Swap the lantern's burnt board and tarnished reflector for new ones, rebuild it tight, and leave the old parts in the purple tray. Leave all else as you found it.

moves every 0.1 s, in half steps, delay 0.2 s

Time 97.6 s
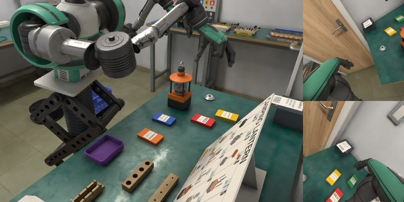C532 R555582449500600500595500468096t515488623i523606624m506606625r490540567l479539561e475556395 L532584546500600500405500532096t515512623i523394624m506394625r490460566l479461560e465595592

R498508534518498500500e499498498
R495510546525498500500e499498498
R492512560533498502500e499500498
R487512569540498504500e499500498
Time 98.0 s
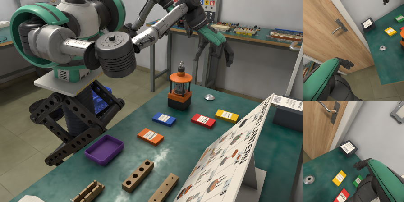C532 R554583456500599512595504469096t515488623i523606624m506606625r490540566l479539560e475556395 L532584546500600500405500532096t515512623i523394624m506394625r490460566l479461560e465596592

R483510580548500507500e497500495
R477506587555502511500e497500495
R471500594562504515500e499500496
R468490599569508521500e497500495
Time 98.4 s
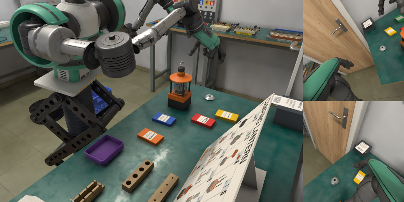C532 R551585474496590544595518473096t515488623i523606624m506606625r490540566l479539560e475555395 L532584546500600500405500532096t515512623i523394624m506394625r490460566l479461560e465595592

R463482600573512528500e499500498
R462470596577518537500e497498495
R462462588584522545500e499500496
R469450577586526554500e496500493
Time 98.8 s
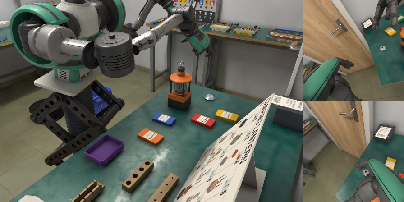C532 R543581497488553584586548482096t515488623i523606624m506606625r490540566l479539560e475555394 L532584546500600500405500532096t515512623i523394624m506394625r490460566l479461560e465595592

R482442559588530560500e497500495
R496440542590534569500e497500495
R513444522591540575500e496502493
R529450499589544581500e497502495
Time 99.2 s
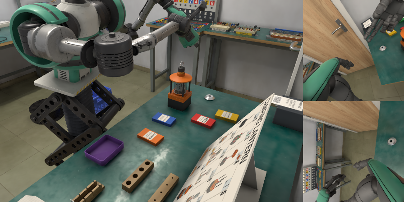C532 R539569510496497600561579505096t515488623i523606624m506606625r490540566l479539560e474555393 L532584546500600500405500532096t515512623i523394624m506394625r490460566l479461560e465595592

R544460478592546588500e497502495
R557466460597548593500e499500498
R565468446602550597500e500496500
R565470437606550600500e501492502
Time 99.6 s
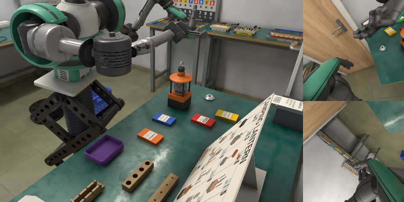C532 R551556506553445565512580559096t515488623i523606624m506606625r490540566l479539560e474554392 L532584546500600500405500532096t515512623i523394624m506394625r490460566l479461560e465595592

R557476436610548597500e504488507
R544488439611546593500e504486507
R528506443610546588500e504486509
R515522448607546586500e504484509
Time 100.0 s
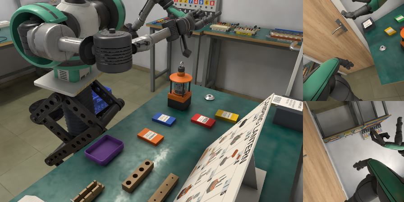C532 R563552492595468507502525597096t515488623i523606624m506606625r490540566l479539560e474552393 L532584546500600500405500532096t515512623i523394624m506394625r490460566l479461560e465596592

R498532456602548580500e504484509
R482544463593550574500e505484512
R468546470584552568500e504486509
R459548476575554563500e504488509
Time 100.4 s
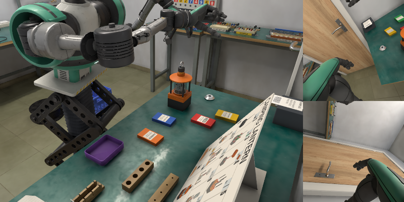C532 R564562479585545474546458578096t515488623i523606624m506606625r490540566l479539560e475549395 L532584546500600500405500532096t515512623i523394624m506394625r490460566l479461560e465596592

R449546481566554559500e505486514
R442542486557554555500e503484511
R439534489548552549500e503484511
R439530489537548542500e503486511
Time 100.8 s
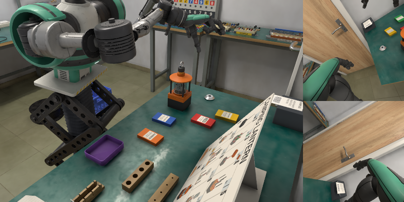C532 R554573475552583480583457534096t515488623i523606624m506606625r490540566l479539560e476547396 L532584546500600500405500532096t515512623i523394624m506394625r490460566l479461560e465595592

R441524490528544538500e502492507
R445518491523540534500e502494507
R450514492518536529500e502492507
R456508494511530523500e502488509
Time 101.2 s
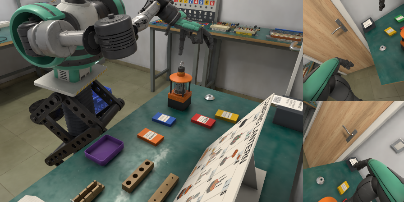C532 R539580473516598494598483489096t515488623i523606624m506606625r490540566l479539560e476544398 L532584546500600500405500532096t515512623i523394624m506394625r490460566l479461560e465596592

R464504495508524518500e502490509
R472502497505518514500
R482504498504512509500
R492502498501506504500
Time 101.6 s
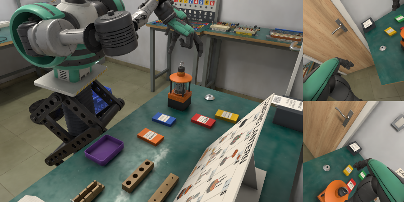C532 R531581472503600499596497471096t515488623i523606624m506606625r490540566l479539560e476543399 L532584546500600500405500532096t515512623i523394624m506394625r490460566l479461560e465595592

hold
hold
R498498500t500502500i500495501m500498500 L503512480491502504500t500498500i500503501m500502500e491490510
Rt500507501i500490501m500493500 L506526456479506509500t500495502i500506502m500503501e489490510
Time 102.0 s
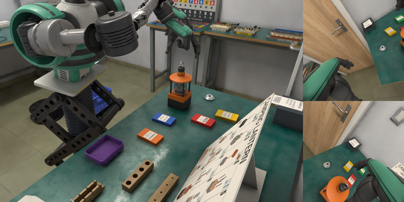C532 R529582472500600500595500468096t515488623i523606624m506606625r490540566l479539560e477543399 L532584546500600500405500532096t515512623i523394624m506394625r490460566l479461560e465595592

Rt500512501i500486501m500488500 L510540434470508515500t500475505i500514504m500514501r500499498l500499498e497506497
Rt500514501i501488500m500488500 L511548418462510520500t500499501i501500500m500502500r500499500l500499500
Rt500511500i501489500m500488500 L513552411458512521500r500500501
Rt500510500i500489500m500488500 L513554411458512521500l500500501
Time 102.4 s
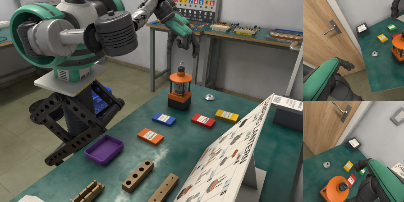C532 R529582472500600500595500468077t515500624i523590626m506595625r490540566l479539560e476543399 L533592532489597480407497537079t515498627i523404627m506403626r490459565l479461559e464596592

Rt500512500i500488500m500488500 L513554411458510519500
Rt500512500i500489500m500488500 L513556411458510519500i500498499
R500500500t500511500i500495500m500490500 L513556411456510520500
Rt500503500i500497500m500495500 L514556409456510520500
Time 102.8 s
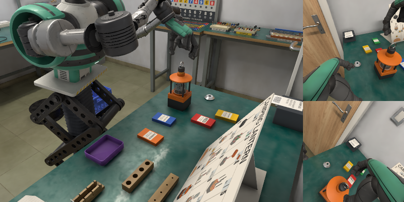C532 R529582472500600500595500468052t515512625i524577626m506581625r490540566l479539560e477543399 L535602515474587458411496545095t515509624i524400626m506398626r490460566l479461560e466601588

Rt500502500m500497500 L514556409458510519500
Rt500503499i500496499m500498499 L513554413461510517500
Rt501516497i499492498m500492498r500500497l500501498 L511544429468508515500
Rt500503500i500499500m500499500r500500499l500501500 L506530448477506511500
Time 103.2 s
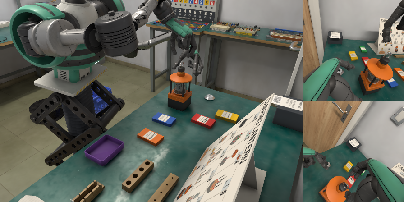C532 R529582472500600500595500468038t515520624i524572625m506573625r490540566l479539560e477543399 L538614493456563435416498554094t515509624i524402627m506398626r490460566l479461560e468613573

Rt500496501i500504501m500502501r500500501 L503514472486502505500
Rl500500501 L500506490496500501500
Ri500502500 L500500500
Rt500499500
